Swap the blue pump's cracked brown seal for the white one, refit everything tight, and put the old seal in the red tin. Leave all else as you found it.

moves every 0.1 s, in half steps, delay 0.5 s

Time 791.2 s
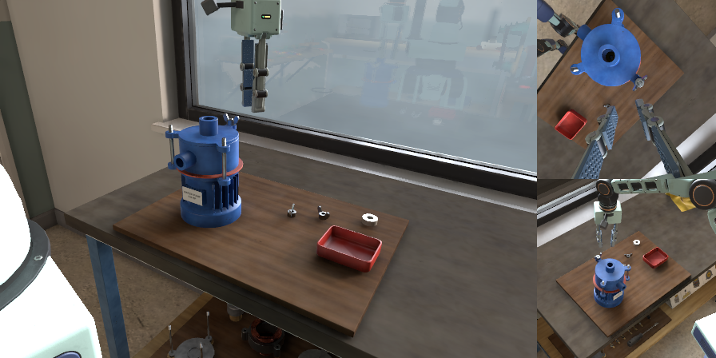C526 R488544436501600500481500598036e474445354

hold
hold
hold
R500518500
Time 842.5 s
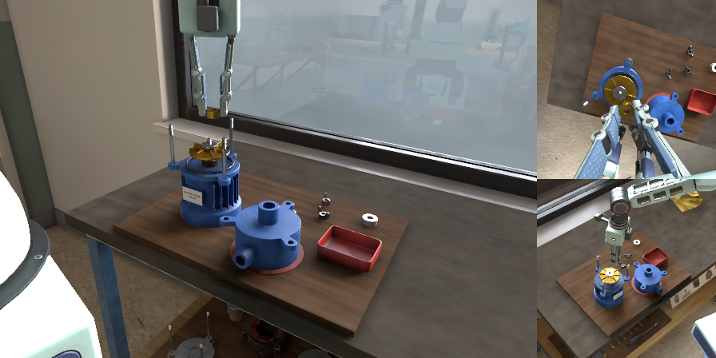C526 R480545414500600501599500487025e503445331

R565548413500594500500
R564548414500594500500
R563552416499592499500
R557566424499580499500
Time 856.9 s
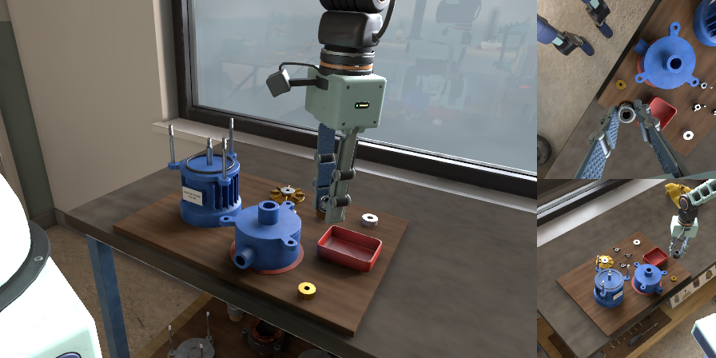C526 R528571361499600500471499596029e491431321

R500548500
R500530500
R500514500
hold
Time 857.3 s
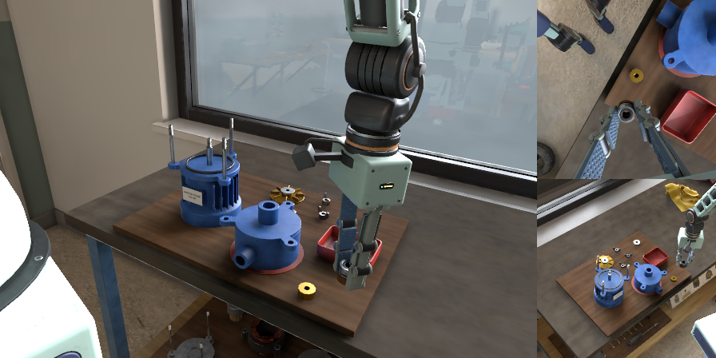C526 R533593355499600500475500597029e505444327

hold
R499502501500500500514
hold
hold
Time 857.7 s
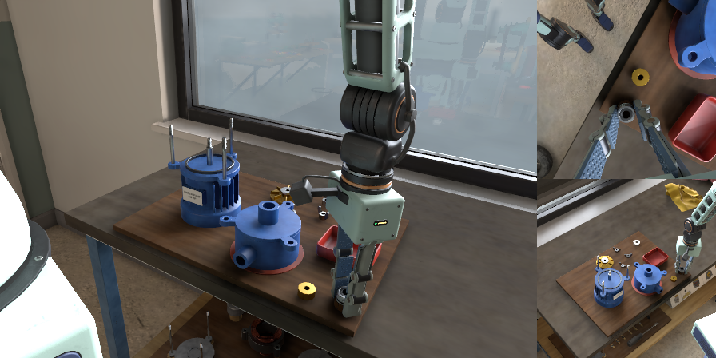C526 R533600355499600500475500597029e508450331

hold
R500488500
R500466500
R504438510501498499500
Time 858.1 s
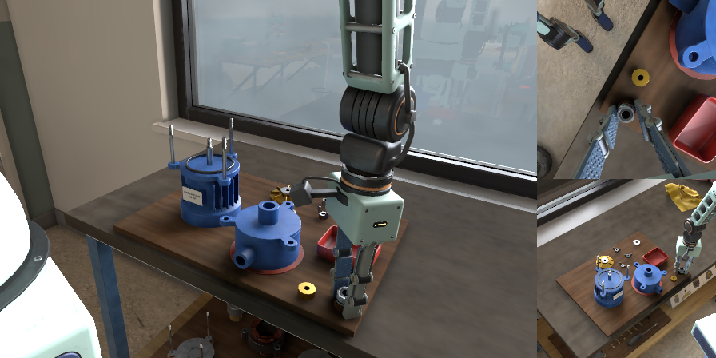C526 R533600355500600500475500597042e508450331

R510412524500496500500
R519414549500492500500
R531436577500486500500
R538472596499482501507
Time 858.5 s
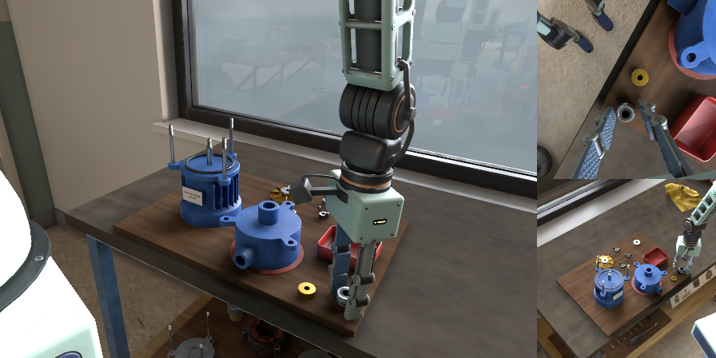C526 R533595355500600500475500597043e506447329

R542498606499482501500
R542518603500482500500
R542530606501480499500
R541540604501482499500e535584551
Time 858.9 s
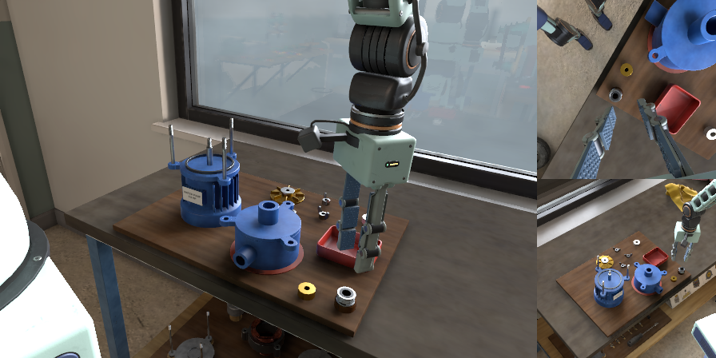C526 R539579368500600500467500594043e500440327

R541544601501482499500e530592549
R539542594501484499500
R536540592501484499500
R529534573503486497500
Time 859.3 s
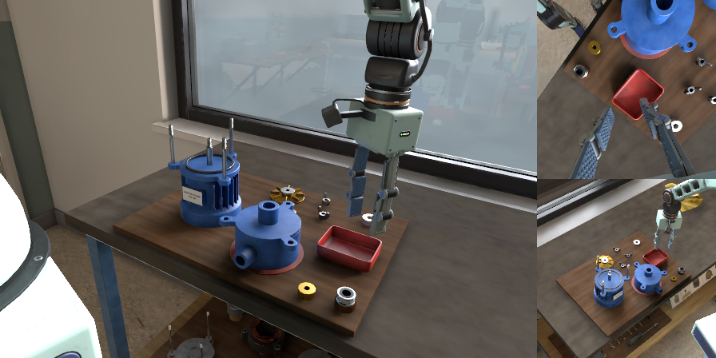C526 R547583388499600499455500589050e506453338

R520524548504492499500
R510512527504496499500
R504504510501498499500
hold
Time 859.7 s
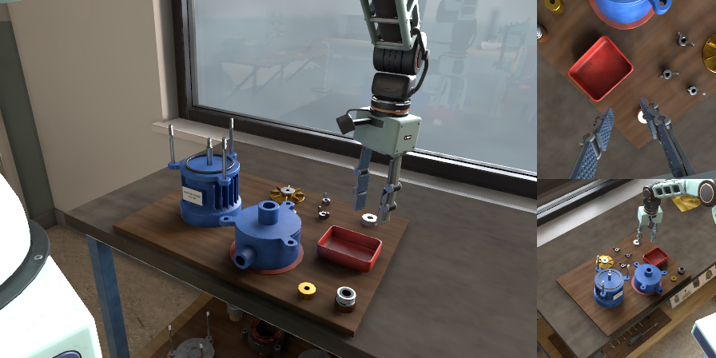C526 R556593411499600499443501582050e511476350

hold
R500510500
R497522500
R497526500
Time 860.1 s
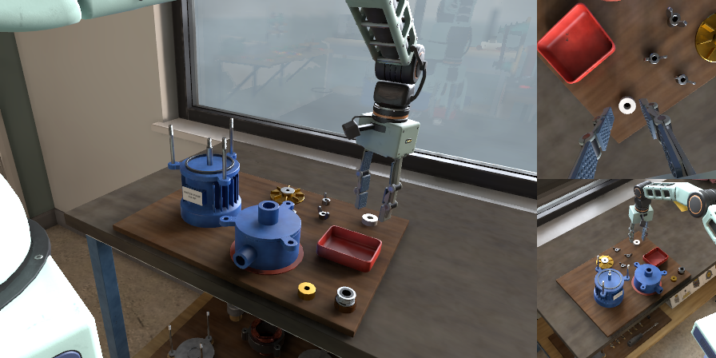C526 R558595416499600500441500580050e512485353

R497520500500500500469
R500512500
hold
hold
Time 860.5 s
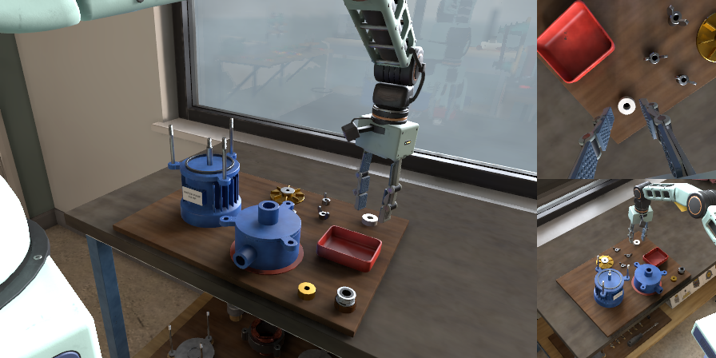C526 R558597416500600500441500580050e512486354

hold
R492476500
R479452502
R448438505
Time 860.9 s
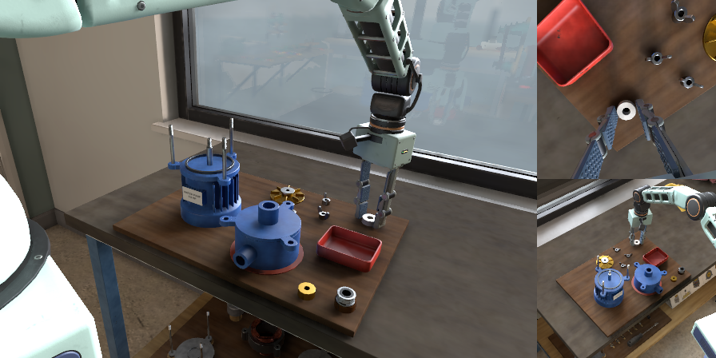C526 R558600416500600500441500580029e512488354

R417436505
R401436507
R395440507
R394444505
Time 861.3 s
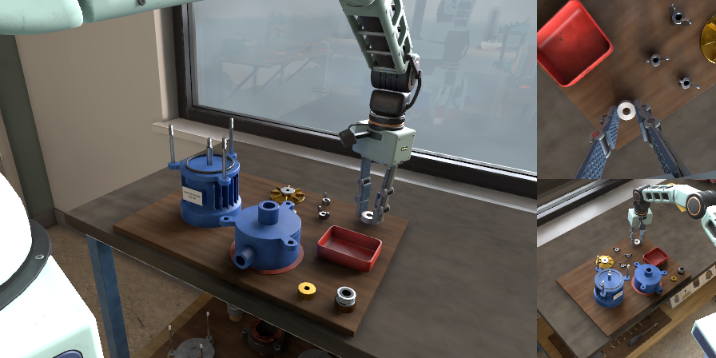C526 R555594416500600500441500580029e511483353

R397444505
R397444505
R394442508
R395442507
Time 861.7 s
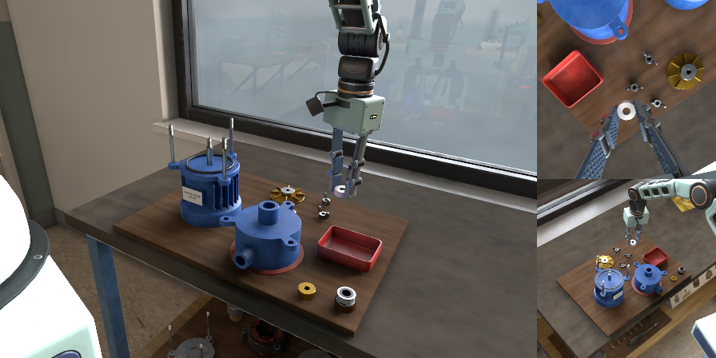C526 R536582418501600501441500580029e501463353

R395444507
R397444505
R398444507
R401446507e457470484
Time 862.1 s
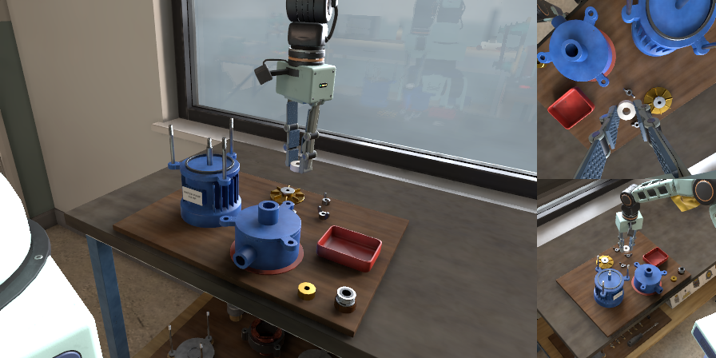C526 R513569419500600501441500581029e488449351

R410452507
R436464505
R459478502
R482492502
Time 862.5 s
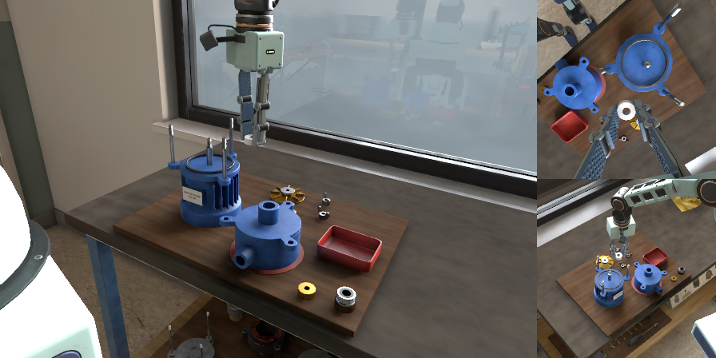C526 R487555421500600500441500581029e475439348

hold
hold
hold
hold
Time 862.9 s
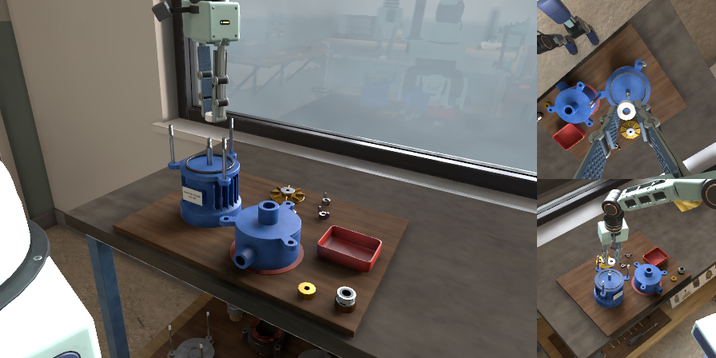C526 R475549422500600500441500581029e469436345

hold
hold
hold
hold
R500524500
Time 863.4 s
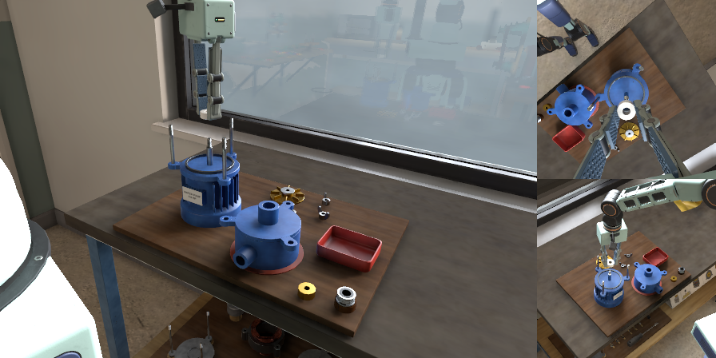C526 R475548422500600500441500581029e469436345

R500550500
R499564501
R500564500
R501552499
R500536500
R500526500
R500526500
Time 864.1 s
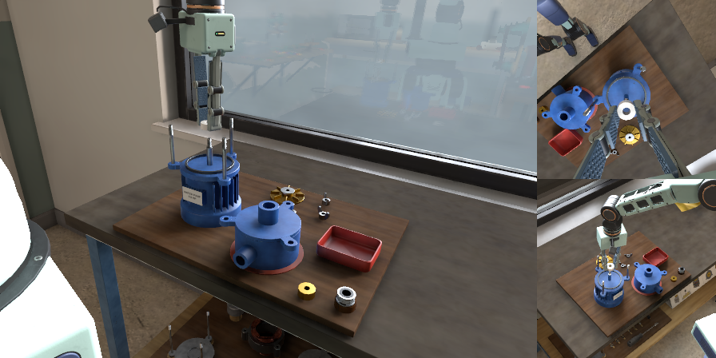C526 R475557422500600500441500581029e470439349

R500524500
hold
hold
hold
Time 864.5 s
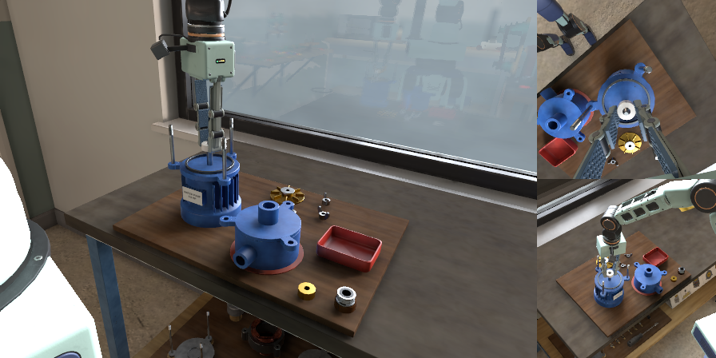C526 R475565422500600500441500580029e470442352

R500528500
R500544500
R500550500
R500544500
R500532500
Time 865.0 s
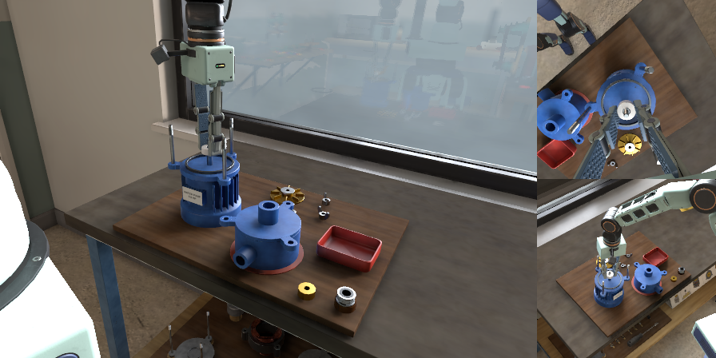C526 R475566422500600500441500580029e470443353

hold
hold
R500514500
R501506499500498500514
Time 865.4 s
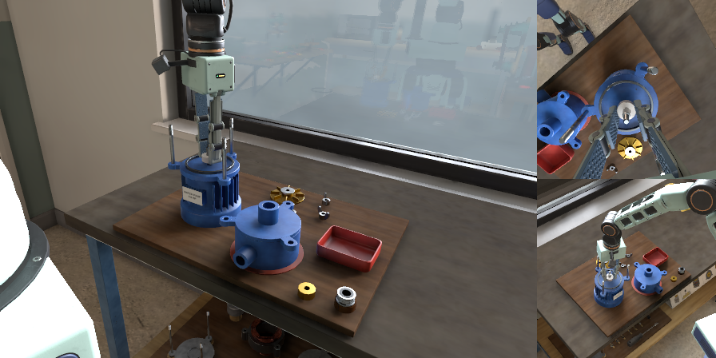C526 R475572422500600500441500581029e471446356

hold
R500504500500500500500
hold
R500498500
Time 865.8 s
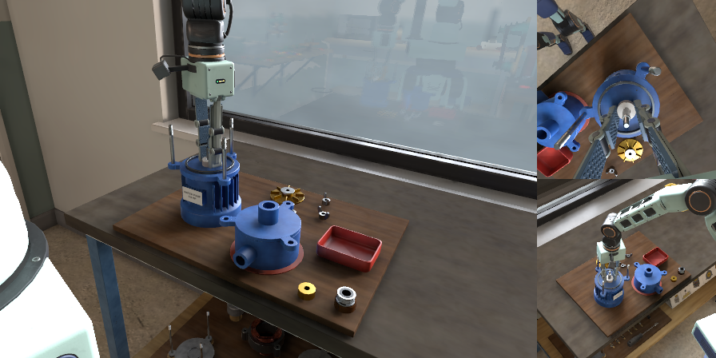C526 R475573422500600500441500581029e471446356

R501474499
R501442499
R501408499
R507388493500502500500
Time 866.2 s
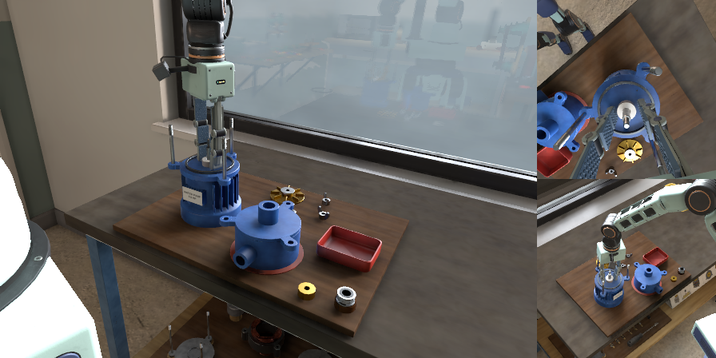C526 R475573422500600500440500580042e471445356

R525402471500504500500
R546436447499508501500
R567478426499512501500
R580510413497514500500
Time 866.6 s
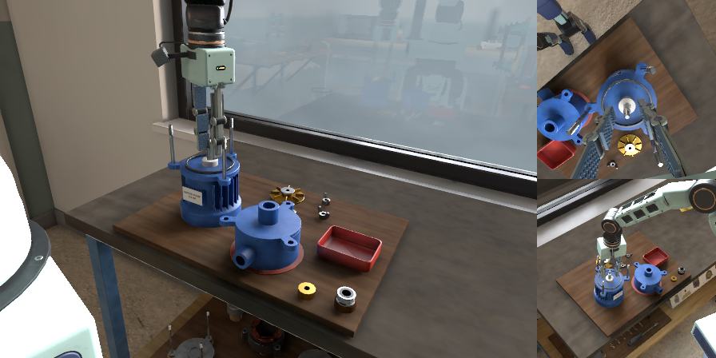C526 R475562422500600501440499580043e470440350

R581528409497516500500
R582536410500516500503
R582540407500516500500e532492464
R582540407499516499500
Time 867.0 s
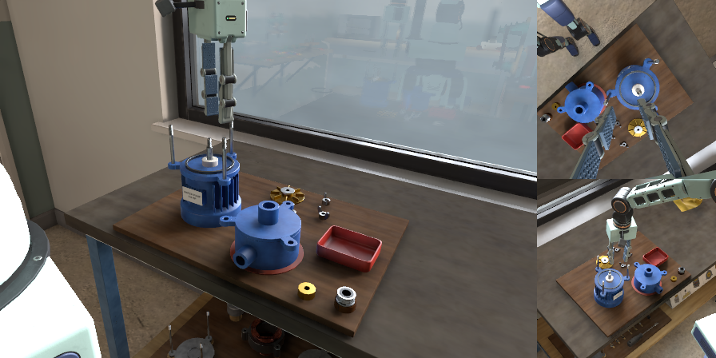C526 R484547411500600501445499584043e470430337

R581538411499514499500
R582538410499514499500
R581538409500516500500
R581542409500516500500
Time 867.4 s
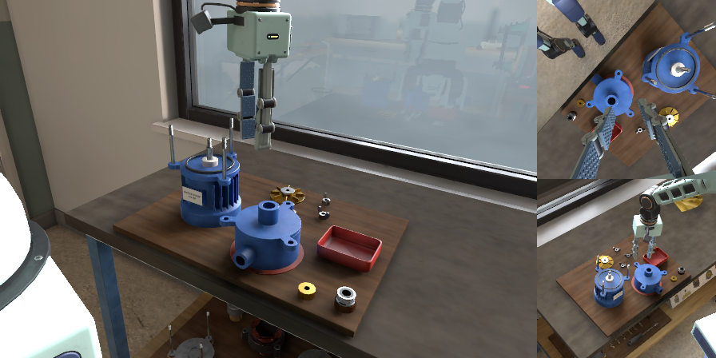C526 R502554391500600501456499590046e476427328

R573558417499514499500
R561578431499510499500
R541596459499506499500
R521602479499504499500
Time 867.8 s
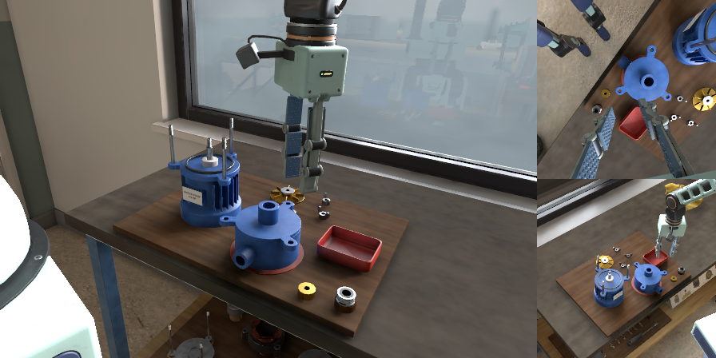C526 R519562371500600501466499594046e483428323

R507582493
R501552499
R499522501
R499506501
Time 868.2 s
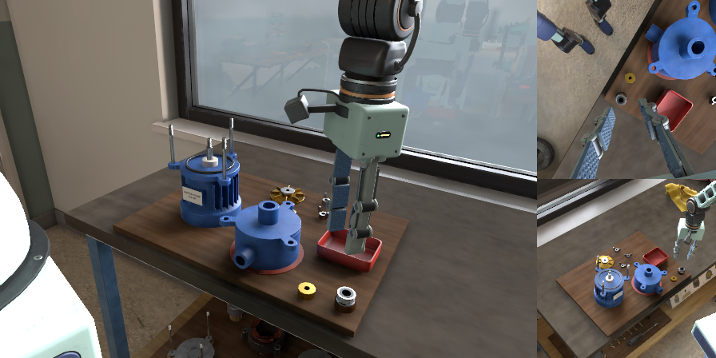C526 R532579356500600501474499597046e496435323

hold
hold
R499512499
R499526499
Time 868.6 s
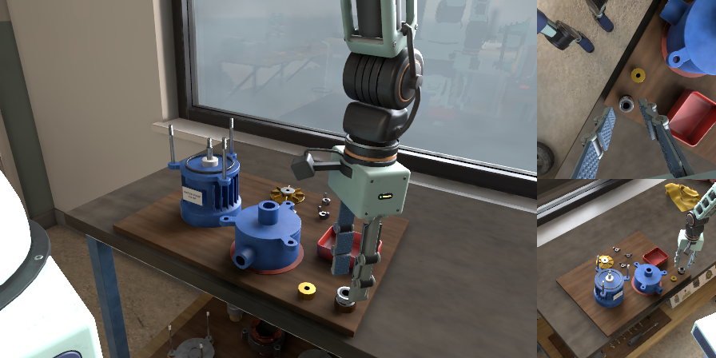C526 R533592355500600500474500597046e503443328

R500528500
R500522500500500500469
R501512499
hold
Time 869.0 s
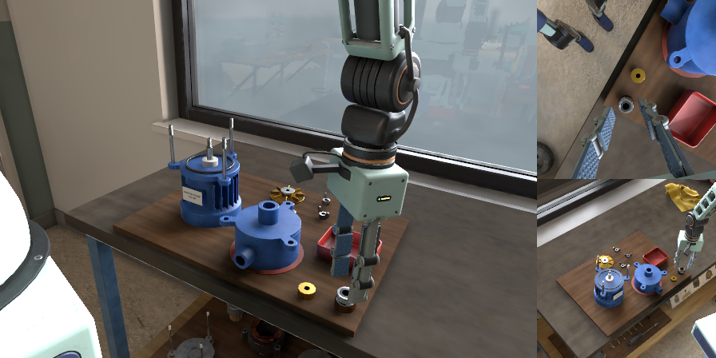C526 R533592355500600500474500597046e503444329

hold
hold
R496472504
R489444511
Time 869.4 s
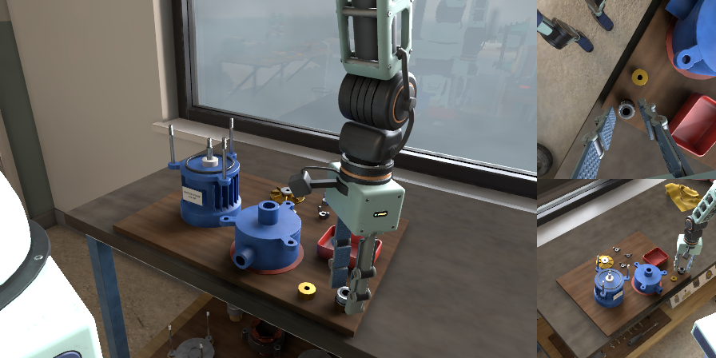C526 R533597355500600500474500597034e506447331

R473420530
R455410549
R440416567
R429428579e438466504
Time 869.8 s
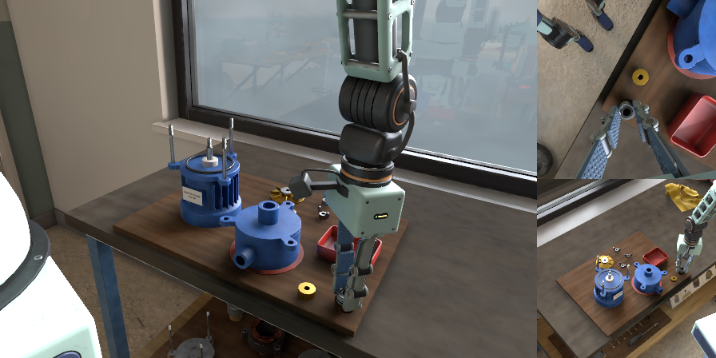C526 R533595355500600500474500597025e504445330

R426438584
R427442583
R425440586
R427442583
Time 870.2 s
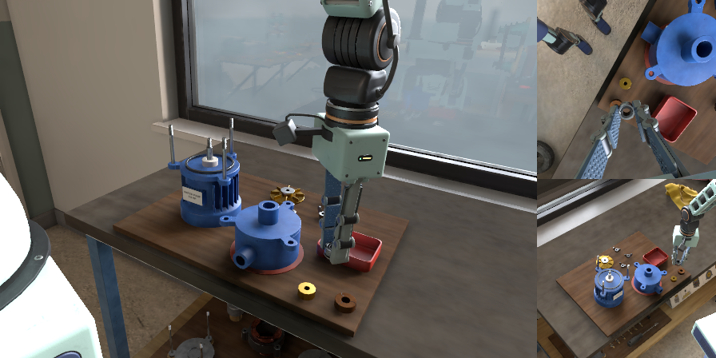C526 R524577365501600500475500597025e490434328

R425442583
R423442584
R425442586
R427444583
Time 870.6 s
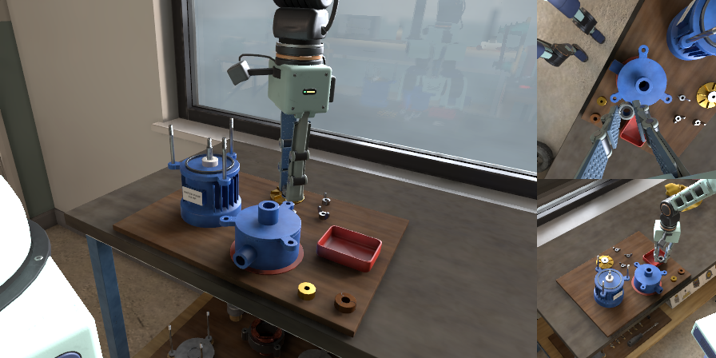C526 R506562386501600500474500597025e478429331

R426444584
R429454579501500501500
R443488564
R460522547
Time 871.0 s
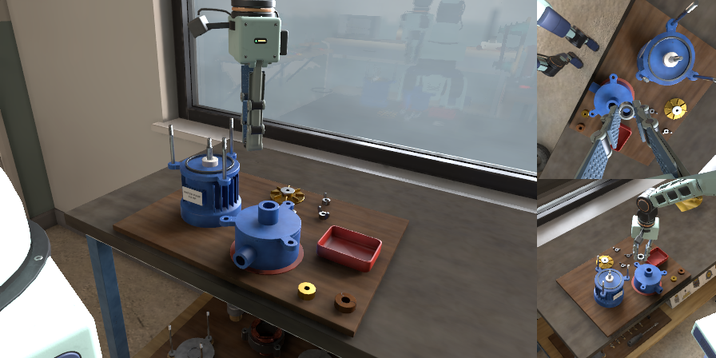C526 R490549405501600500474500597025e470429334

R479540524
R494538509
R500522500
R501508499
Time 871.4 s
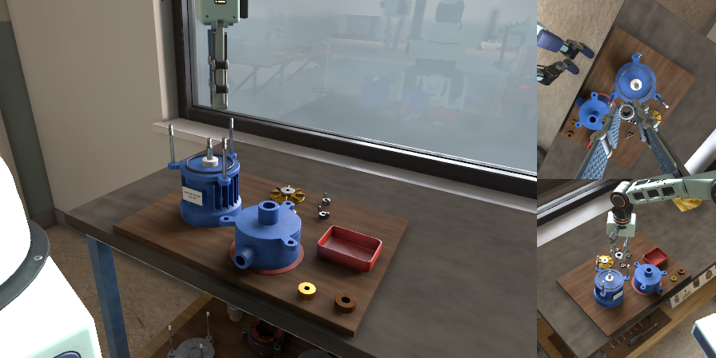C526 R477542419501600500475500597025e465432342

hold
hold
R500526500
R500550500
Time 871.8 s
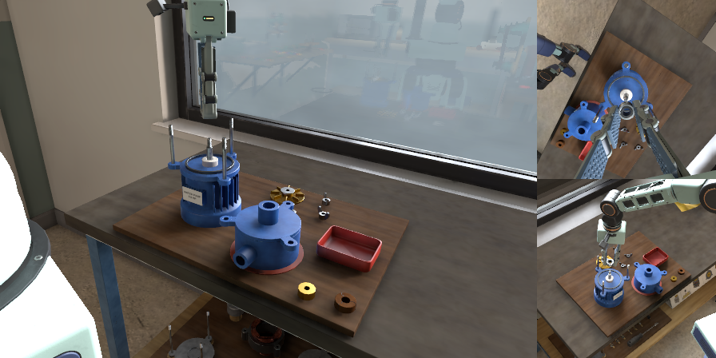C526 R475549422500600500475500597025e465435346

R500564500
R500560500
R500546500
R500530500
R499514499
